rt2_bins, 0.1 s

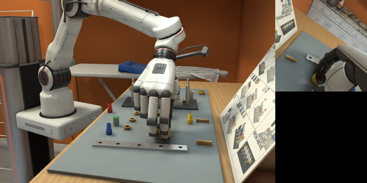R 690 -187 38, 0 0 -100, 17 -99 0, 49, tips 21 32 176, 34 102 178, 9 102 178, -14 57 94, -31 55 85. Base. Camera 957 -792 320, -48 84 -26, 87 50 -1

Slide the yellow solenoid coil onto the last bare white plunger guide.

0 128 128 128 128 128 128 166 128 130 128 128 126 128 128 126 128 128 128 128 128 128 128 128 128 128
